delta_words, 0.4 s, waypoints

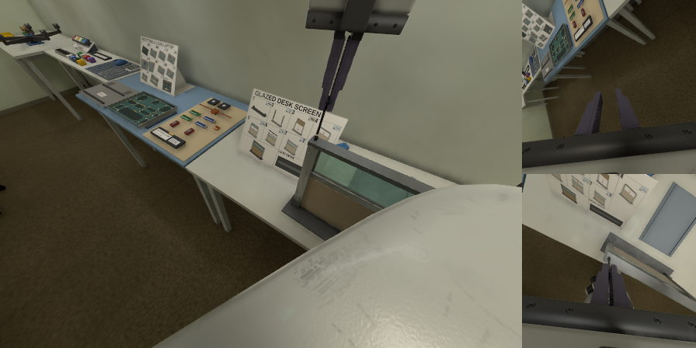R 134 178 338, 0 100 0, 96 0 -29, 4. L -506 226 73, -19 76 62, 54 61 -58, 27. Base. Head -28 50. Camera 585, 0 77 64, 100 0 0

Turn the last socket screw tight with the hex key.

R down 13 cw 1 close 4 L right 0 B500500500 E501500
